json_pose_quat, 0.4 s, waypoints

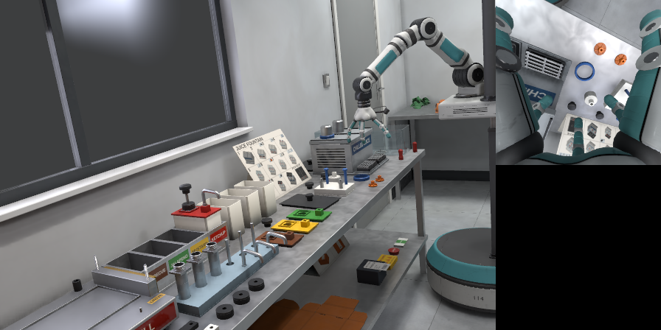R 431 472 193, 0 -1 -100, 52 85 -1, 154, tips 0 -117 129, 110 -35 131, 34 46 147, -48 66 147, -54 -17 147. Base. Camera -349 2556 616, 57 -80 -21, -82 -55 -14
{"arm": {"position": [0.431, 0.472, 0.193], "rotation": [0.000, 0.270, 0.963, -0.003], "gripper": 0.154, "thumb": [0.000, -0.117, 0.129], "index": [0.110, -0.035, 0.131], "middle": [0.034, 0.046, 0.147], "ring": [-0.048, 0.066, 0.147], "little": [-0.054, -0.017, 0.147]}, "base": [0.000, 0.000, 0.000]}

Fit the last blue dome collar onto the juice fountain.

{"arm": {"position": [0.461, 0.509, 0.101], "rotation": [0.000, 0.308, 0.951, -0.001], "gripper": 0.155, "index": [0.111, -0.036, 0.130], "little": [-0.055, -0.017, 0.147]}}
